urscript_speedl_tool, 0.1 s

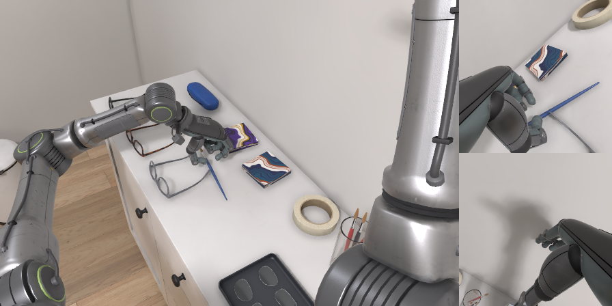R 283 251 422, 12 99 10, 83 -16 53, 114, tips 18 -13 147, 25 124 148, 5 125 149, -15 125 145, -33 123 122. L -49 757 796, 0 100 0, -93 0 -37, 12, tips 20 -35 128, 21 -77 130, 7 -52 88, -12 -48 78, -26 -46 71. Camera 783, 0 67 74, 100 0 0

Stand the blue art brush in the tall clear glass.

speedl(in_tool([0.000, 0.000, 0.000, 0.00, 0.00, 0.00]), a=5) # right
rq_move(0) # right
set_thumb([0.000, 0.000, 0.000]) # right
set_index([0.000, 0.000, 0.000]) # right
set_middle([0.000, 0.000, 0.000]) # right
set_ring([0.000, 0.000, 0.000]) # right
set_little([0.000, 0.000, 0.000]) # right
speedl(in_tool([0.005, 0.005, 0.020, 0.00, 0.00, 0.00]), a=5) # left
rq_move(230) # left
set_thumb([0.000, 0.000, 0.000]) # left
set_index([0.000, 0.000, 0.000]) # left
set_middle([0.000, 0.000, 0.000]) # left
set_ring([0.000, 0.000, 0.000]) # left
set_little([0.000, 0.000, 0.000]) # left
